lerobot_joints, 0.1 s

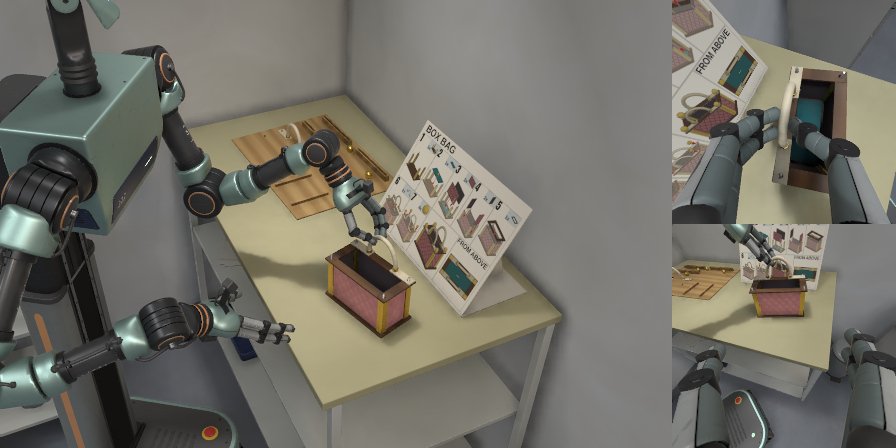R joints -21 46 137 70 -48 60, 411 -153 216, 50 71 -50, 82 -58 0, 126, tips 0 -75 146, 12 74 147, -12 74 147. L joints 15 -2 110 13 -89 60, 594 172 178, 58 -25 -77, -52 -85 -11, 6, tips 0 11 145, 12 -11 147, -12 -12 147. Torso joints 804. Base. Camera 724 -1138 1251, -13 77 -62, 98 18 1
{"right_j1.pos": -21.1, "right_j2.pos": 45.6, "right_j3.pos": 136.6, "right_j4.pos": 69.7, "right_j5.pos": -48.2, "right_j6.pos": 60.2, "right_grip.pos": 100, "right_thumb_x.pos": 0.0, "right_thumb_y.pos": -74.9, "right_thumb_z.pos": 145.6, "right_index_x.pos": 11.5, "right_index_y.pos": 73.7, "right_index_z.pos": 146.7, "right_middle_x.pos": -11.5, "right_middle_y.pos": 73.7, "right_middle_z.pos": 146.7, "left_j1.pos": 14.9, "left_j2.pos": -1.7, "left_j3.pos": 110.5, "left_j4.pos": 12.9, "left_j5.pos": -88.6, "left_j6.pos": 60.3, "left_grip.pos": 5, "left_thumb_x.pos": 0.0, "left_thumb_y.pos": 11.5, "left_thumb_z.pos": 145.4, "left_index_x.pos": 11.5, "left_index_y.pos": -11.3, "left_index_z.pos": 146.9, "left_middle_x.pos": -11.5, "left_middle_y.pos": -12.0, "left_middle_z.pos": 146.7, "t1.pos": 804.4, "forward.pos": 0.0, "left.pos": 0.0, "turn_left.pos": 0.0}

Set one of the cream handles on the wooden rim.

{"right_j1.pos": -21.0, "right_j2.pos": 45.6, "right_j3.pos": 136.5, "right_j4.pos": 69.7, "right_j5.pos": -48.3, "right_j6.pos": 60.1, "right_grip.pos": 100, "right_thumb_x.pos": 0.0, "right_thumb_y.pos": -74.9, "right_thumb_z.pos": 145.6, "right_index_x.pos": 11.5, "right_index_y.pos": 73.6, "right_index_z.pos": 146.8, "right_middle_x.pos": -11.5, "right_middle_y.pos": 73.6, "right_middle_z.pos": 146.8, "left_j1.pos": 14.8, "left_j2.pos": -1.9, "left_j3.pos": 110.4, "left_j4.pos": 12.7, "left_j5.pos": -88.4, "left_j6.pos": 60.2, "left_grip.pos": 0, "left_thumb_x.pos": 0.0, "left_thumb_y.pos": 8.5, "left_thumb_z.pos": 144.4, "left_index_x.pos": 11.5, "left_index_y.pos": -6.3, "left_index_z.pos": 144.9, "left_middle_x.pos": -11.5, "left_middle_y.pos": -7.7, "left_middle_z.pos": 144.8, "t1.pos": 804.3, "forward.pos": -0.1, "left.pos": 0.0, "turn_left.pos": 0.0}
